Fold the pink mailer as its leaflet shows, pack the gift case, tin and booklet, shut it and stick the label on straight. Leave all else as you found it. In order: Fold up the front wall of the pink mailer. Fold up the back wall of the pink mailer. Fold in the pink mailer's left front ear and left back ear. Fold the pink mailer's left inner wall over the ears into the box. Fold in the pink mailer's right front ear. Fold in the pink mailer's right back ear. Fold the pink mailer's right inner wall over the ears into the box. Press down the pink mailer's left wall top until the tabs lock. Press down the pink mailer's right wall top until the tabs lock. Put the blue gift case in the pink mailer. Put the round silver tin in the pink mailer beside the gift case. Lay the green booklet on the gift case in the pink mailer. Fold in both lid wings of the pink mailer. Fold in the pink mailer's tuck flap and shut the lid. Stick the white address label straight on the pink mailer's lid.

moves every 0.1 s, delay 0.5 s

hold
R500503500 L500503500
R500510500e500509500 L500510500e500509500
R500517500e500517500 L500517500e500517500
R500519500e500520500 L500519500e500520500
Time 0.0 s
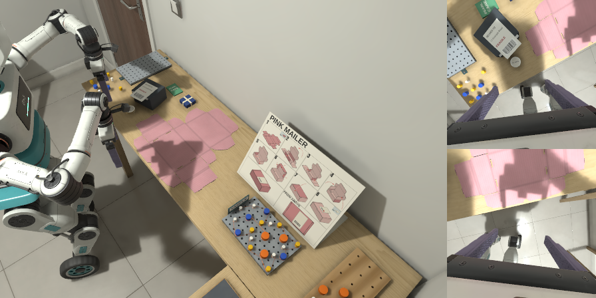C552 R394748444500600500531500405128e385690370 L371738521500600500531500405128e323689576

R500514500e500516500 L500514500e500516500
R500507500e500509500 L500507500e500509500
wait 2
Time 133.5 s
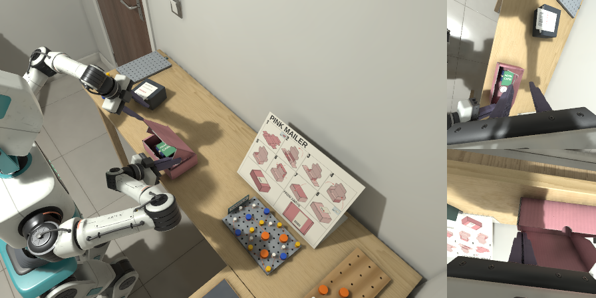C552 R453757443572538558438498578002e455701356 L422721471535589529538458583044e337680494

L521503491500511505500
L509506492500506503500
L496512490
L488518490500501499500
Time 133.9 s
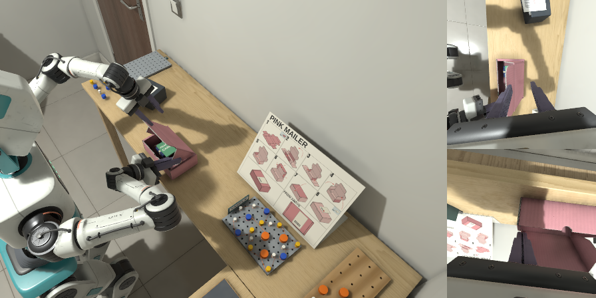C552 R453757443572538558438498578002e455701356 L435722465527594522563466570051e351680485

L488521491
L491524494
L495528497
L500530502
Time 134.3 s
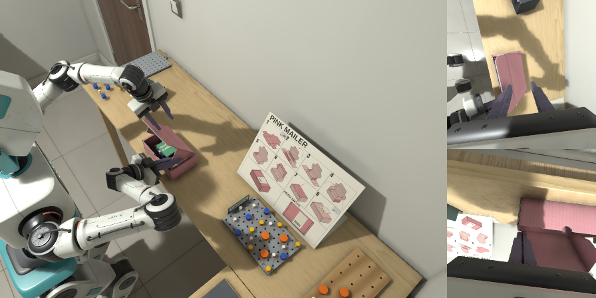C552 R453757443572538559437498578002e455701356 L441725460522596518574471561051e360681475

L505529506
L508526508501499500481
L510523510503499498500
L509517509504500496475
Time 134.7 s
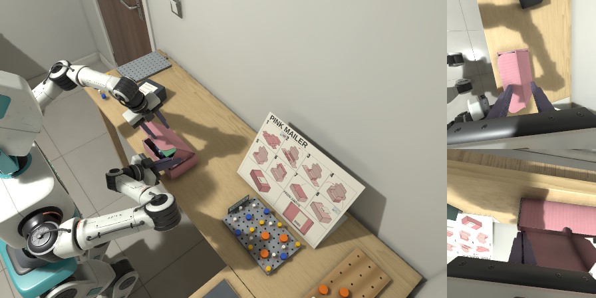C552 R453757443572537559437498578002e455702357 L437733456523596518574470560051e357684480

L507509507505500494500
L505502505504500494500
L501503501502500498490
hold
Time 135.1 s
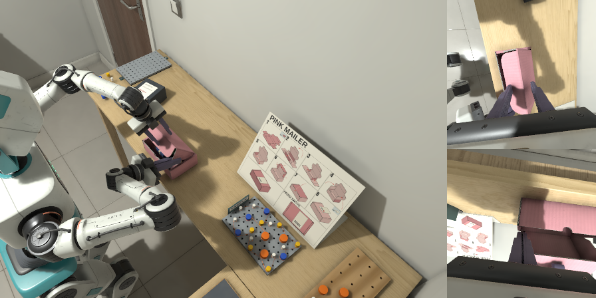C552 R453757443572537559437499578002e455701356 L439744458523595519574470560051e358689482

hold
hold
R500501500499500502511
hold
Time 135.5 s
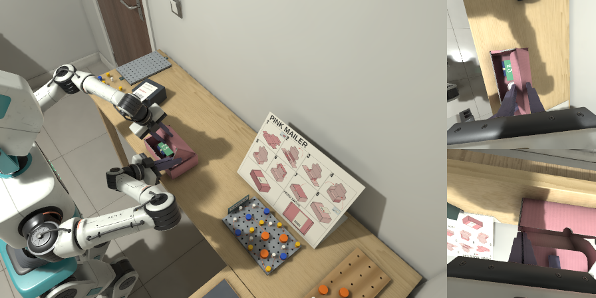C552 R454757442573537558438499578002e455701357 L441746460531592525571460558021e357691484

hold
hold
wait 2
R497498497
R490494491
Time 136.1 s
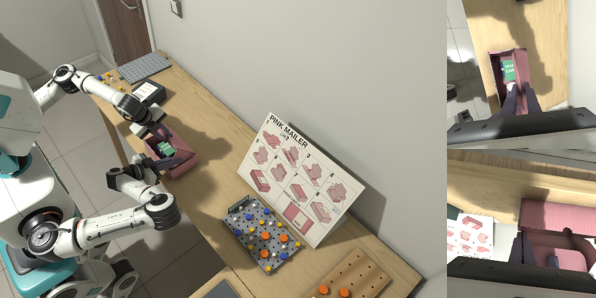C552 R454757442572537558438499578005e455701357 L441746460531592525571460558020e357690483

R484491487
R482491486
R491493485
R505497483e503494483
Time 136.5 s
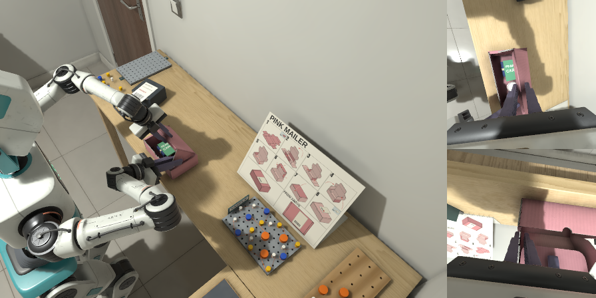C552 R454758442572539558438499578013e455701356 L441746460531592525571460558020e357690483

R521502482497499500500e505491465
R536507485493496500500e504490448
R540508489490493500503e500488445
R534506493488491500500
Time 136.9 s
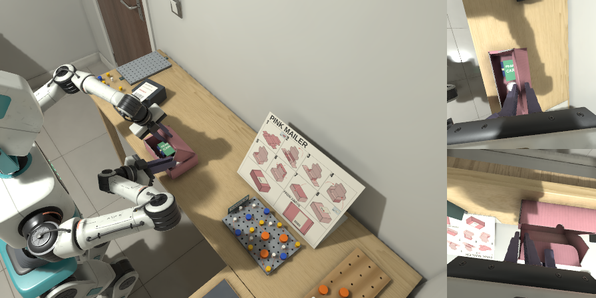C552 R447754437572539558438499578013e455700356 L441746460531592525571460558020e357690483

R524503496487490500497e495491464 L499505499501500499500
R516501498486489500500e495495471 L497507498503500496500
R511499499486487500500e494494477 L495511497506500493500
R510498498486487500500e495496479 L494514496509500490500
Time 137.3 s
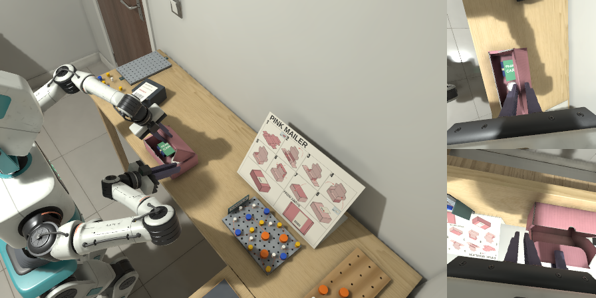C552 R456755430570542558436503577013e456697342 L441746460531592525571460558020e357691483

R512498498487487500500e495497482 L494516495510499488500
R513499499488486500500 L494516496511499487500
R512499498489485500500e495495489 L495516497511500487500
R510498498489485500500e497499491 L496516498511500487500
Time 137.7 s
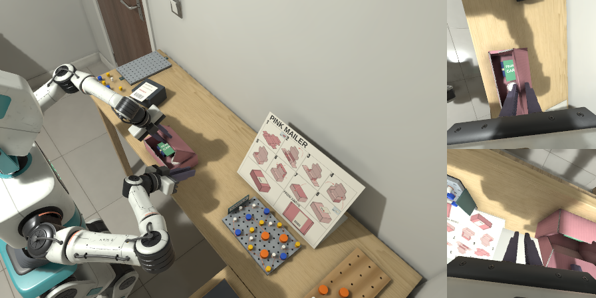C552 R467756428561553558425517564016e455693325 L441747460534590528570456557020e356691484

R507498498489485500503 L497515498509500489500
R504497499490484500503 L498511499506500492500
R501496499491483500503 L499507500504500496500
R500496498492483500503
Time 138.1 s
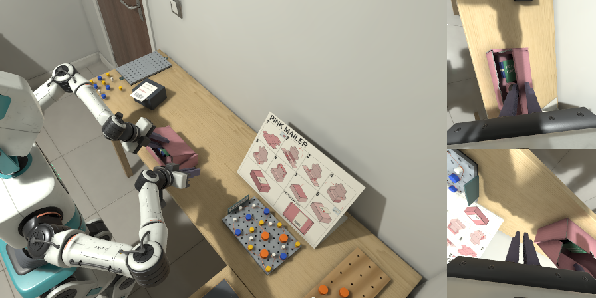C552 R473755427548566558413528540010e452690315 L438753457552574543558433547019e356692486

R500495499493483500495 L500502500500500500500
R501495499493483500500 Le500497499
R501496499494482500494
R500496499495482501500
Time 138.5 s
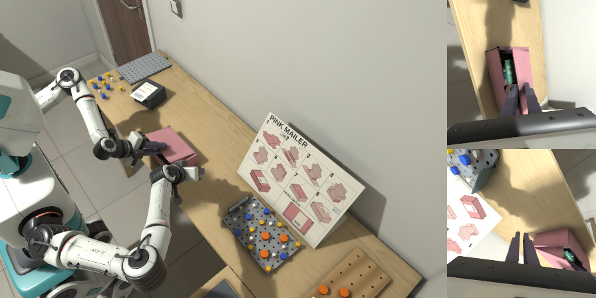C552 R475754426535574557407531517010e451689314 L437758456562560550546420538019e358695484

R500496498495482501495
R501495499496482500500
R501496499497482501500
R501496499498481501500
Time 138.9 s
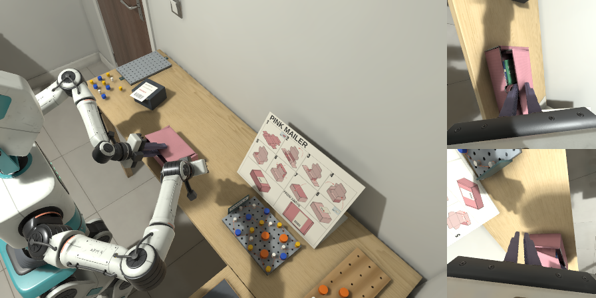C552 R476752426520581555406532489013e450688314 L437758456563558551545419537020e359695483

R501496499499483501500
R501497499499488501500
R501499499499493500500
hold
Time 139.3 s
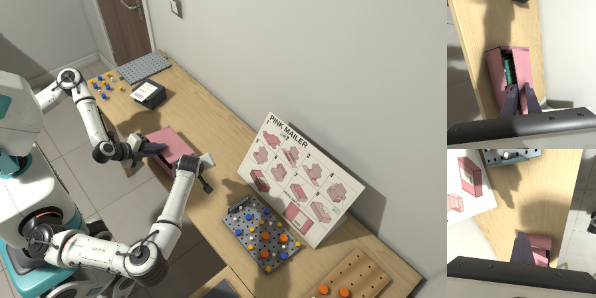C552 R476749425502585553414528458000e452690318 L437758456563558551545419537020e359694483

hold
L500501501497500503500
L500500500495500507507
L500499501492500510500
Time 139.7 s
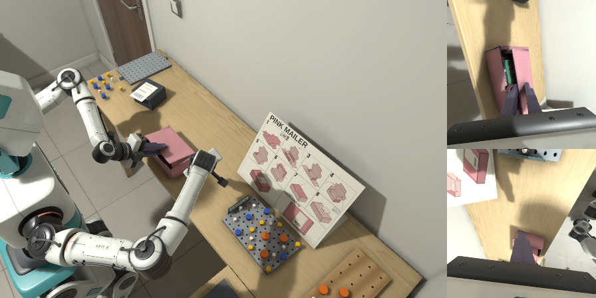C552 R476748424490586550424526441000e453691321 L437758456563558551545419537019e359694483

L500498501490500512513
L499498500489499513500
L499499499489500514518
L499498499489500513500
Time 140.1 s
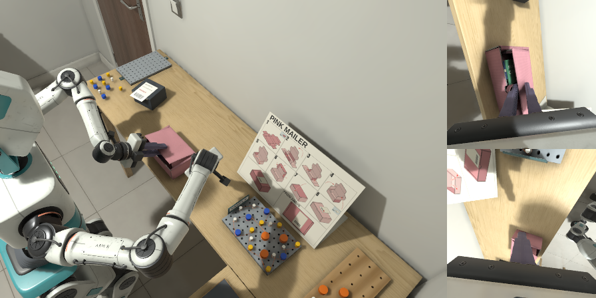C552 R476748424489586550425526439000e454691322 L436758456561562550548421539020e358694484

L497499498489500513506
L496500497490500513500
L496500497490500513508
L496500496489500513500
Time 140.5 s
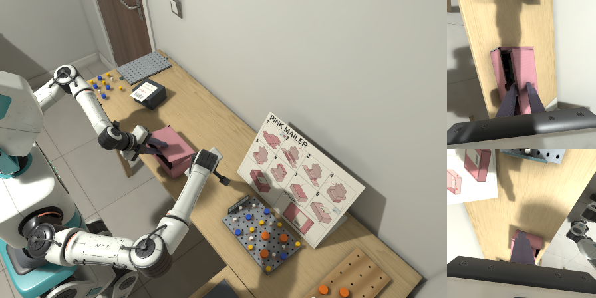C552 R476748424489586550425526439000e454691322 L436758456548579539561438550039e355692486

L496501496489500513512
L494503495492500509500
L494505495496500505500
L495511496
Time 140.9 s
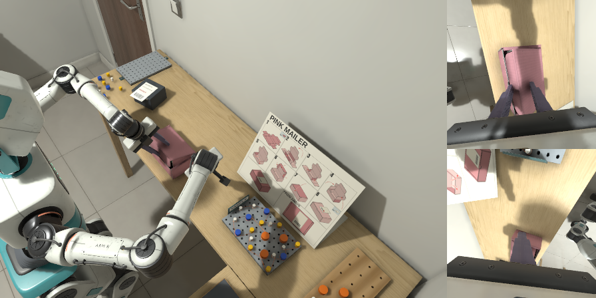C552 R477748424489586550425526439000e454691322 L435757455530592525571461558053e356693485

L496514497
L498516498
L499515499
L500513500
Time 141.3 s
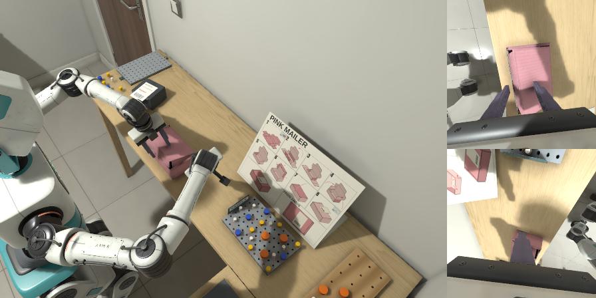C552 R477748424489586550425526439000e454691322 L433757453516598512576480562066e358695484

L500510500499500501500
L500506500
hold
hold
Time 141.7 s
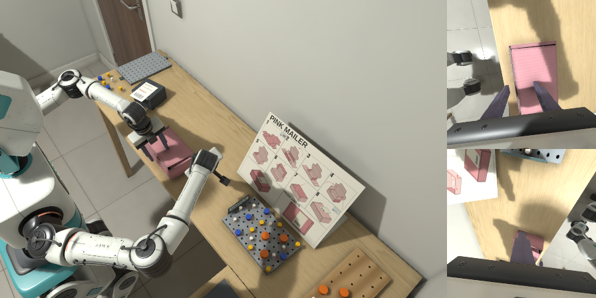C552 R477748424489586550425526439000e454691322 L431762452514598511576482562066e358697484

L500484500
L500466500
L500471500
hold
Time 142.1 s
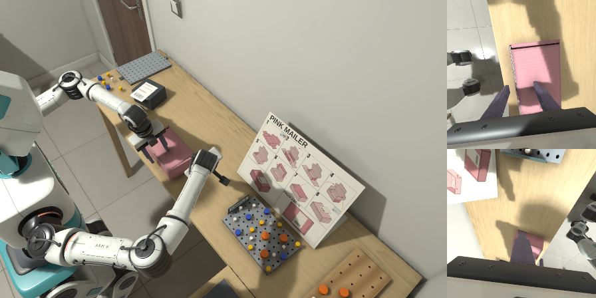C552 R476748424489586550425526439000e454691322 L431764452514598511576482562066e358699485

L500499500
hold
hold
hold
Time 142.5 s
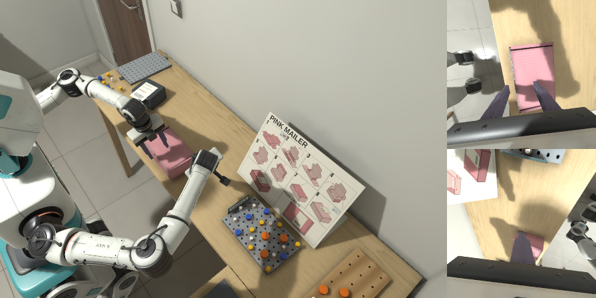C552 R477748424489586550425526439000e454691322 L432755452514598511576483562066e358695484

L496495509503499498497
L490490519506497496493
L483484529508496494500
L478481536510496493492
L476483540511495493500
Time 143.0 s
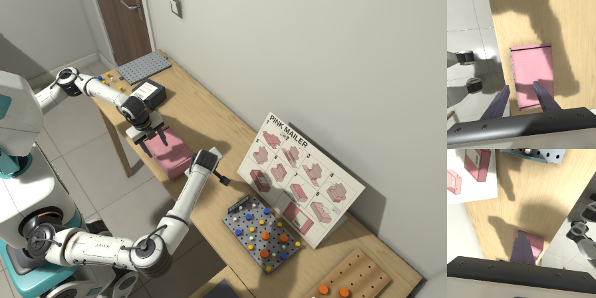C552 R477748424489586550425526439000e454691322 L431754452513599511576483562066e358694484

L475488541511494492495
L475495543511494492500
L475499544512495491494
L475502543512495491500e462501516
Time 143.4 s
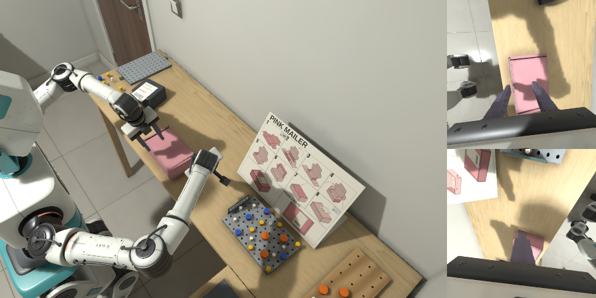C552 R477748424489586550425526439000e454691322 L426749462520596521572471563054e348689491

L474502543511495491495
L474501544511495490500
L474502544512495490495
L475504542511495490500
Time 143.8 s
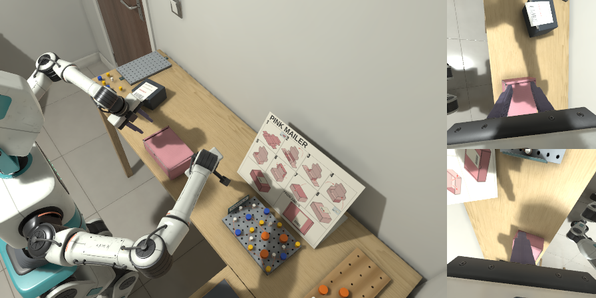C552 R477748424489586550425526439000e454691322 L416745478528589536563454563049e337688498

L477507540510496490496
L478516537509497491500
L481525532509497492500e471521502
L486523524507497494500e480516501
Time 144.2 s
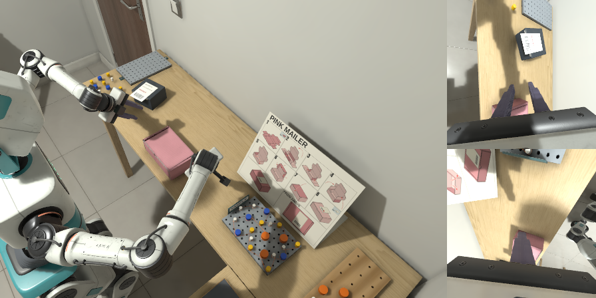C552 R477748424489586550425526439000e454691322 L405745498538576553550435557038e318690505

L490515516504499496500e485511499
L495507509502499498500
hold
L500500500500500500500
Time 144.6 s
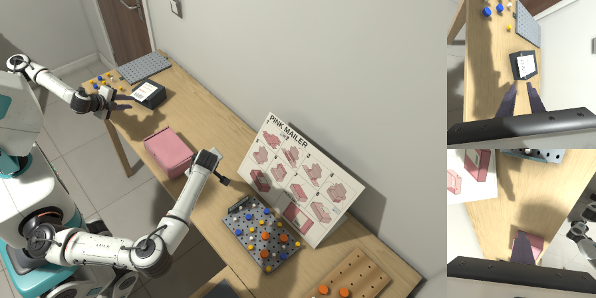C552 R477748424489586550425526439000e454691322 L394749515545560566535420548029e300699508

hold
hold
hold
hold
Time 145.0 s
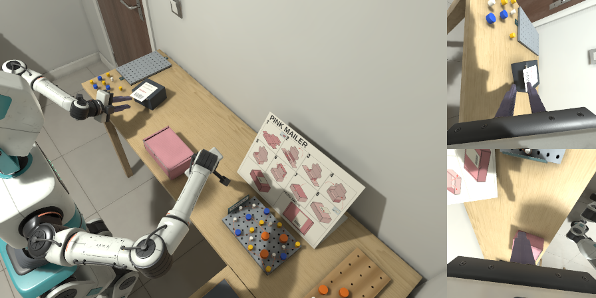C552 R476748424489586550425526439000e454692322 L390757523547552572528414543029e293704508

L501500500
L501499501
hold
L500500500
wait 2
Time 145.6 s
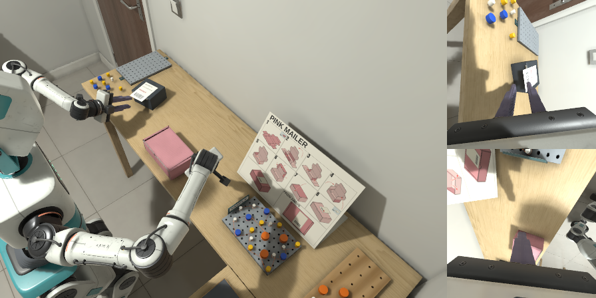C552 R477748424489586550425526439000e454691322 L390757523547552572528414543029e293704508

L504503508
L509506516
L514506522
L515503523500501500493
L511497517
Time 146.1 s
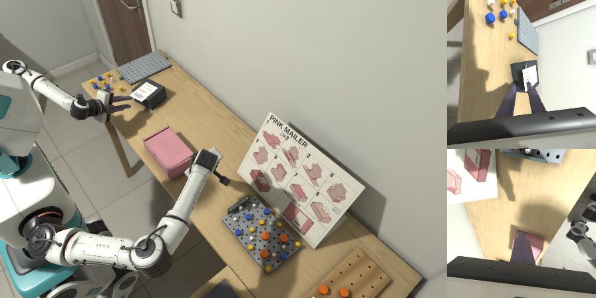C552 R477748424489586550425526439000e454691322 L390757524547552572528414543029e293704508

L506491509
L502492503
hold
hold
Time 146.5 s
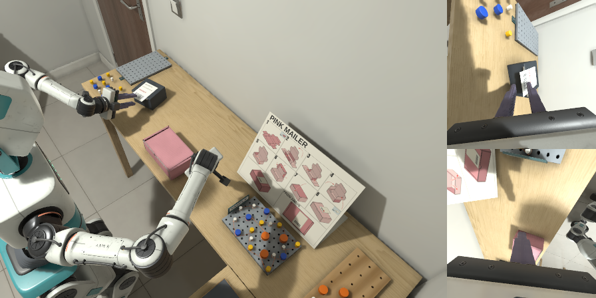C552 R477748424489586550425526439000e454691322 L395759532547552571529414543029e295705508

hold
hold
L501500502501499499477
hold
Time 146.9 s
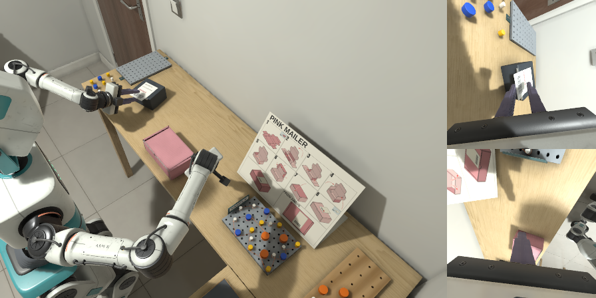C552 R476748424489586550425526439000e454691322 L397756534547552571529415543029e295704508

L500501500500500500500
hold
hold
hold
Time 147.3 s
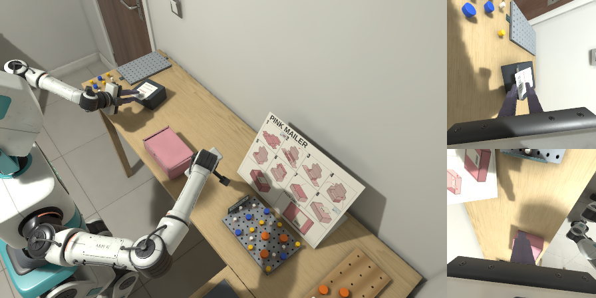C552 R476748424489586550425526439000e454691322 L397756534547551572528414543001e295704508

L500500500
L501498501
L501494501
L501488502
L501486502
L501484501
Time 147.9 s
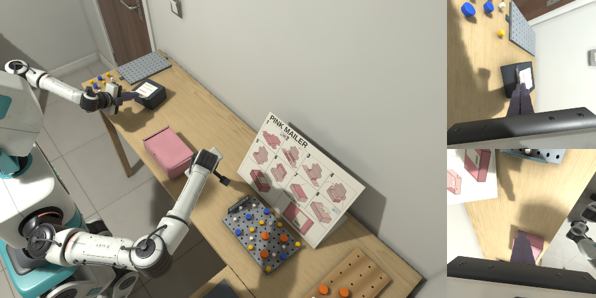C552 R477748424489586550425526439000e454691322 L397756535547551572528414542000e295704508

L501484501e499491499
L500485501
L501485501
L501485501
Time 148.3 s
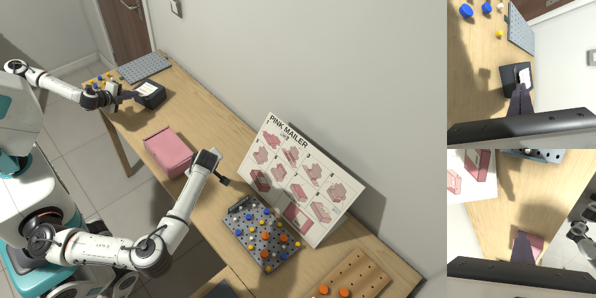C552 R477748424489586550425526439000e454691322 L397754535547551571528414543000e295703508

L501484502
L501484502
L500485501
L500488501
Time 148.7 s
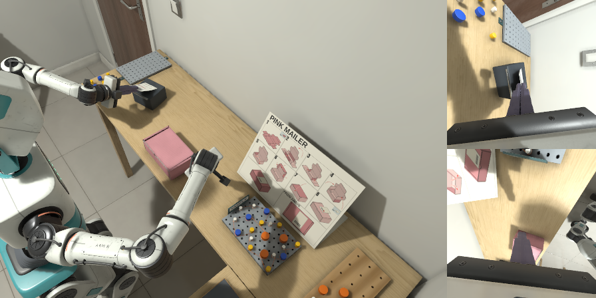C552 R477748424489586550425526439000e454691322 L397747535548551571528414543000e294700508

L501492501
hold
hold
hold
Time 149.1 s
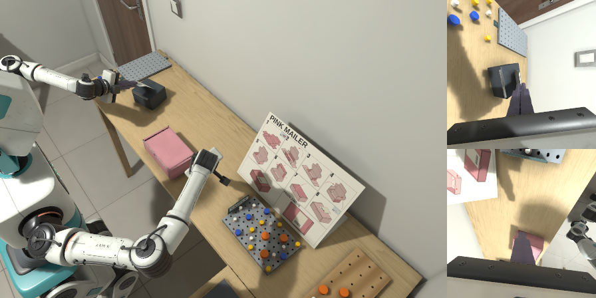C552 R477748424489586550425526439000e454691322 L398739536547551571528414543000e293697507

hold
R495500507498500502500 L505501490500501500500
R490501516496500504500e502493522 L511502478500503500500
R485502525494501506500e502491533 L517503467501504499500e522494500
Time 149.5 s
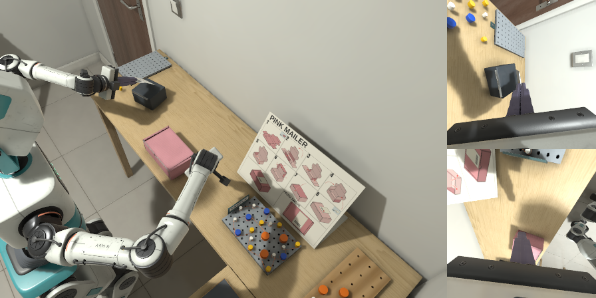C552 R477748424489586550425526439000e454691322 L398736536547551571528414543000e293697507

R482502530493501507500e501492542 L522504458501505498500e529493500
R480503533492501507500 L524503454502505498500e533495500
R480503532492501507500 L524504454502505499500e537496498
R484501525494501506500 L524504454501505499500e540495495
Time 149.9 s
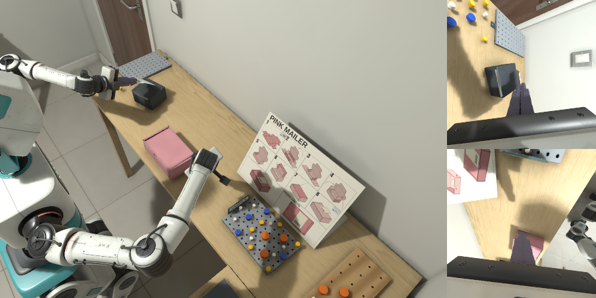C552 R476748425488586549425524439000e454691324 L399736535548551571528414543000e295697507

R490501517496500504500 L524504454501506499500
R495500509498500502500 L524504453502506498500
L523504454502505498500
L524504454502505498500
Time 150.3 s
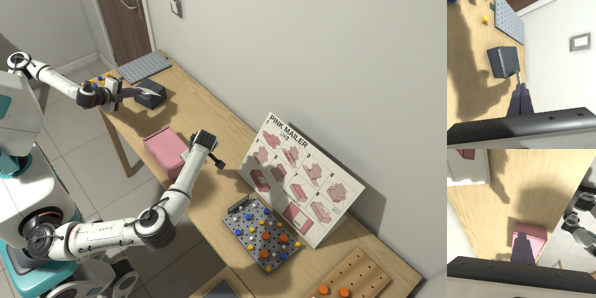C552 R468749438479590540422510438000e454688342 L408738517554549569529413539000e306694507

L524504454502506498500
L524504454502506498500e541499477
L524504454502505498500e541493472
L523504454502505498500e540482463
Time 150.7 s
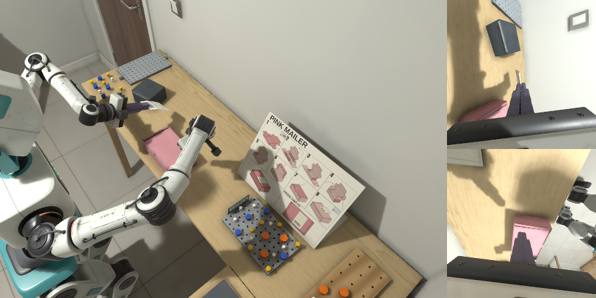C552 R463749446473591533422500438000e453688355 L418739496560546565531411534000e325693504

L522503456502505498500e535481462
L518502465502504499500e526492471
L512502476501503499500e517495478
L506502488e507495489
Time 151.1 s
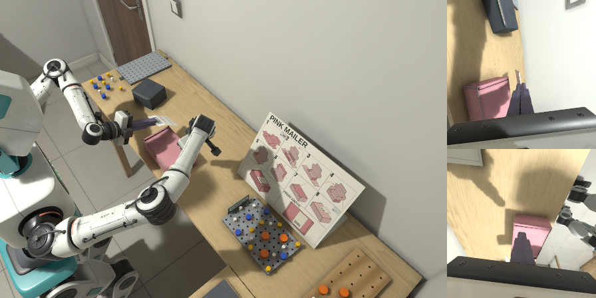C552 R463749446474591533422500438000e453688354 L429741476567542561530409529000e344694495

hold
L500500500
R500500500
hold
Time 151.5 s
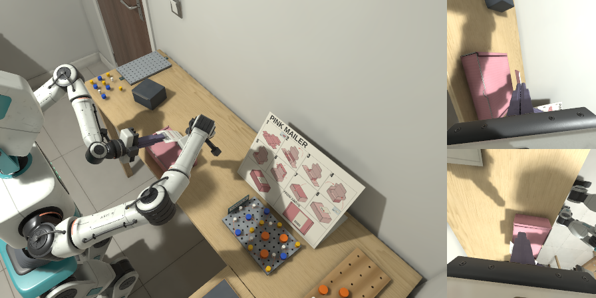C552 R463749446474591533422500438000e453688354 L438743457572538559530407524000e359688480

hold
hold
R501500499
hold
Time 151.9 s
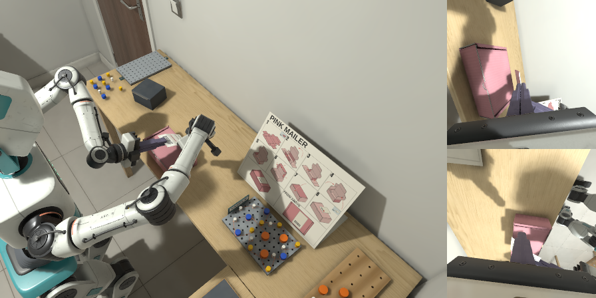C552 R463749446474591533422500438000e453688354 L440743454573537558529407523000e361687477

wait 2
L499504499
L498508498501500501500
L497513496501501501500e505498493
L496515496501501501500e506494489
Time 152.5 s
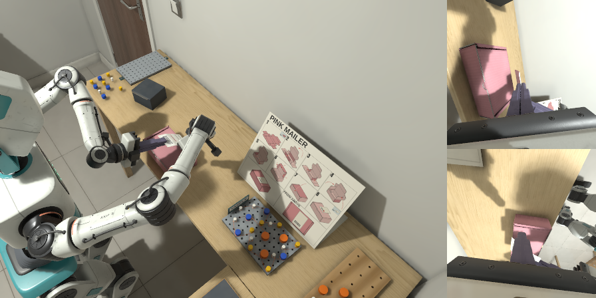C552 R463749446474591533422500438000e453688354 L440743454573537557529407523000e361687477

R500500500 L494516496e507501490
R499501502 L494517495e507507493
R495503508 L495517496
R489505516 L496517496
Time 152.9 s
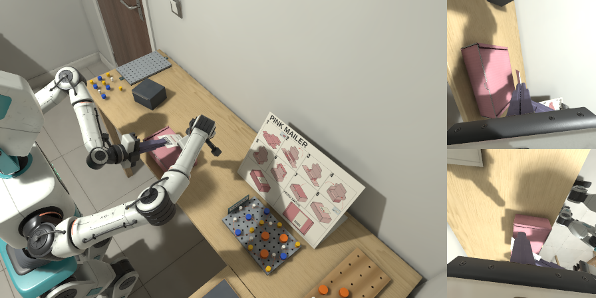C552 R463749446474591533422500438000e453688354 L439745454573537558530407523000e362688477

R483508526 L497513498
R479511533 L498510499
R476517534
R478521530 L500501500
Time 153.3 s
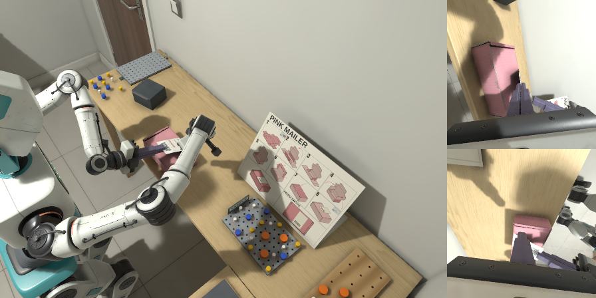C552 R463749446474591533422500438000e453688354 L437752452573537557531407521000e365688473

R486520518
R495517507
R499512501
R499512500
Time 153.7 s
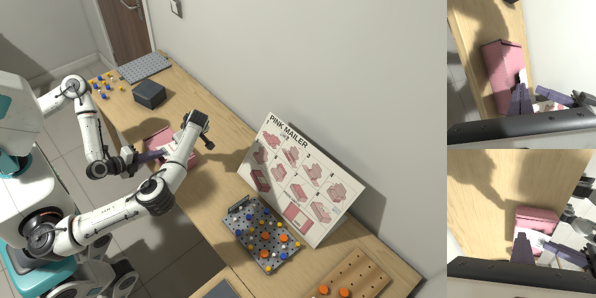C552 R455754459473591533422500438000e450691367 L435758450573538557531407521000e367692472

hold
R500512500
hold
hold
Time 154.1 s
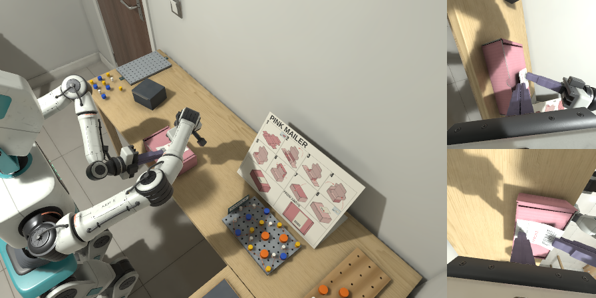C552 R450761466474591533422500438000e449693371 L435758450573537557531407521000e367692472

L500501500500500501513
hold
hold
hold
